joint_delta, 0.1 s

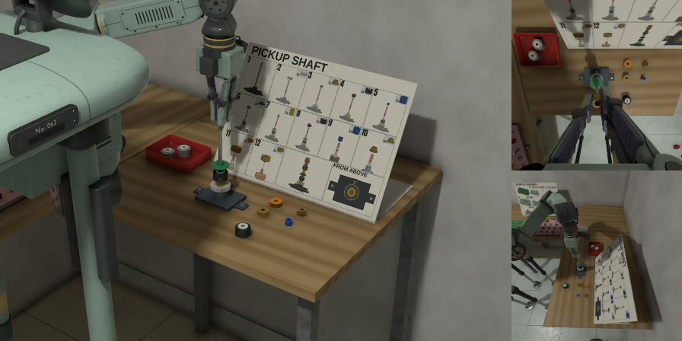R joints -60 109 63 115 61 105 -64, 601 -20 206, 0 0 -100, 0 -100 0, 12. Torso joints 573. Base. Camera -683 -969 953, 73 49 -48, 56 -83 1

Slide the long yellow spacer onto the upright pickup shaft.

R498494507508507493499488
